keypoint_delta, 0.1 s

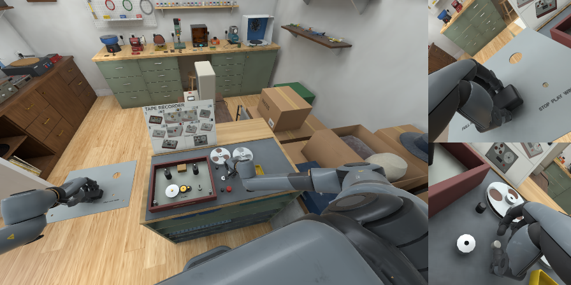R 92 733 419, -1 100 -1, -29 0 96, 12, tips 17 27 108, 26 66 109, 6 44 75, -13 40 67. L -516 598 233, 0 100 -1, 19 -1 -98, 29, tips 17 -24 123, 26 -69 125, 6 -69 124, -15 -69 121. Base. Head -19 49. Camera 752, 0 75 66, 100 0 0

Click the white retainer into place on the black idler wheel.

R500502500503501496501501504t500500500i500500500m500500500r500500500 L501497499496501516502500487t507451475i497532487m500518492r498507498 B500500500
